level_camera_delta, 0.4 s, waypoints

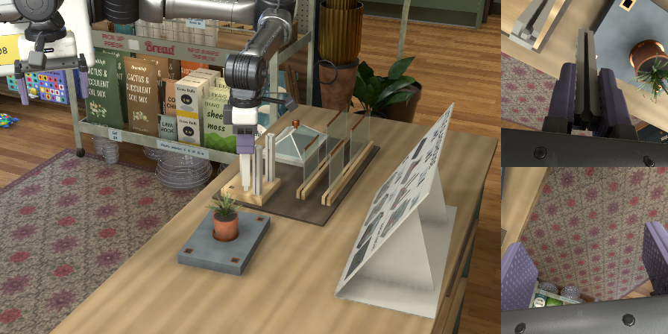R -358 450 1136, 0 100 0, -96 0 -29, 94. L -16 659 1334, -1 100 0, -3 0 -100, 17. Base. Camera 840, 0 47 88, 100 1 0

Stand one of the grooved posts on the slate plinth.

R500500500 L526492388500429499483 B500500500
